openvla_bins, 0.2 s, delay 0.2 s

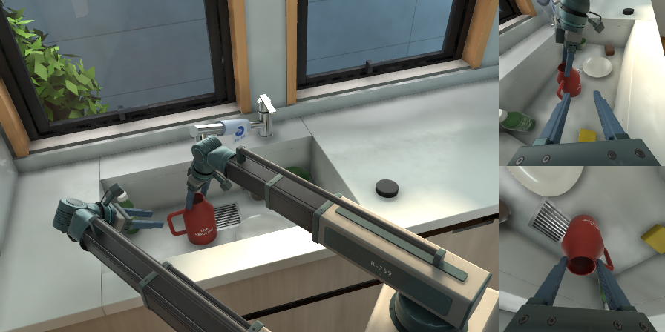R -164 103 1368, -22 61 76, -60 53 -60, 55. L -260 144 1203, 64 13 76, 64 45 -62, 45. Camera 1756, -6 -78 -63

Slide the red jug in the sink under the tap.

129 129 127 127 114 117 255 128 128 128 128 128 128 143
